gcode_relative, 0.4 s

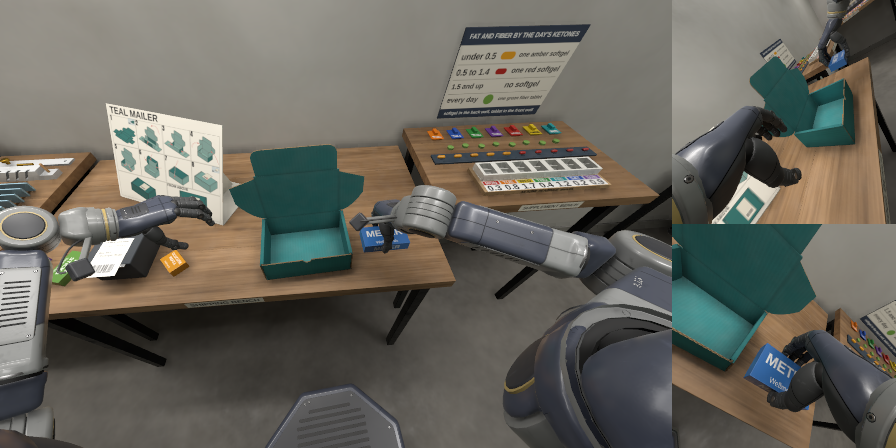R 456 -182 131, 0 0 -100, 100 -2 0, 53, tips 15 9 124, 21 77 125, 4 77 125, -12 77 122, -28 76 109. L 497 243 179, 21 -37 -91, -45 79 -42, 63, tips 15 -8 124, 21 -86 125, 4 -85 125, -12 -86 121, -27 -89 109. Base. Head -9 50. Camera 107 -13 623, 63 -10 -77, -16 -99 0

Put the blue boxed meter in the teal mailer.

T1 G91 G1 X20.1 Y93.8 Z-3.5 A0.0 B0.0 C0.0 S38.2
T2 G91 G1 X0.6 Y0.6 Z-0.4 A0.0 B0.0 C0.0 S62.3
